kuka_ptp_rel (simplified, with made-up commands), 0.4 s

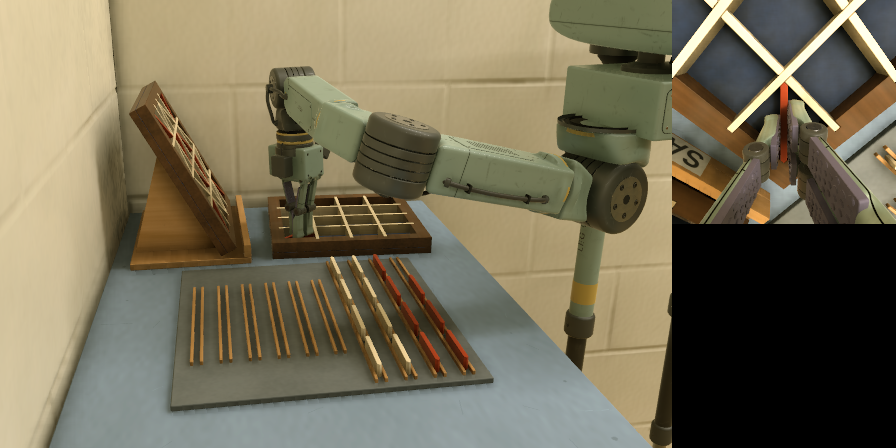R joints -11 104 82 101 74 97 57, 597 -316 861, -2 3 -100, -52 85 4, 5. Torso joints 560. Base. Camera 956 851 1281, -33 -89 -32, -94 34 0

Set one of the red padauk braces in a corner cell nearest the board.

PTP_REL {A1 -0.03, A2 0.04, A3 -0.04, A4 0.06, A5 0.00, A6 -0.02, A7 -0.09}
GRIP(20.3)
